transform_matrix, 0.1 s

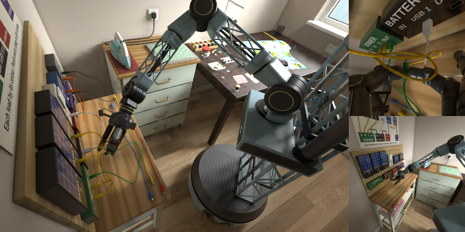R 664 452 864, -5 89 -46, 52 -37 -77, 4, tips 0 -17 159, 30 94 176, 0 10 160, -30 94 177. Base. Camera 335 702 1519, 18 -64 -75, -92 -37 10
matrix: 0.855 0.517 -0.049 0.664 0.276 -0.372 0.887 0.452 0.440 -0.771 -0.460 0.864; gripper: 0.004; thumb: 0.000 -0.017 0.159; index: 0.030 0.094 0.176; middle: 0.000 0.010 0.160; ring: -0.030 0.094 0.177
base: 0.000 0.000 0.000

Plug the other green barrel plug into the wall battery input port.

matrix: 0.855 0.517 -0.043 0.675 0.271 -0.375 0.887 0.465 0.442 -0.770 -0.460 0.864; gripper: 0.000; thumb: 0.000 -0.009 0.154; index: 0.030 0.094 0.177; middle: 0.000 -0.001 0.154; ring: -0.030 0.093 0.177
base: 0.000 0.000 0.001
